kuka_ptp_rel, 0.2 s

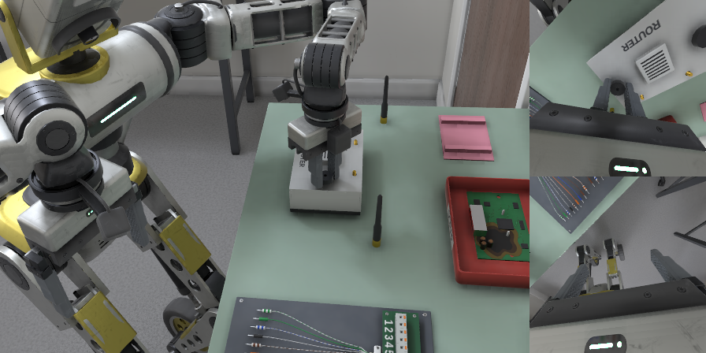R joints 130 60 -95 124 -56 104 -113, 301 -221 213, 0 0 -100, 0 -100 0, 110. L joints 85 51 -75 122 -86 101 50, 361 182 74, 0 0 -100, 36 93 0, 25. Torso joints 283. Base. Camera 733 -459 725, -46 60 -66, 82 56 -7

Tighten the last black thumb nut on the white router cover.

R: PTP_REL {A1 -0.04, A2 0.02, A3 -0.04, A4 0.06, A5 -0.05, A6 -0.06, A7 0.00}
L: PTP_REL {A1 -0.24, A2 -0.10, A3 0.16, A4 -0.27, A5 0.22, A6 0.21, A7 -23.21}
L: GRIP(16.7)
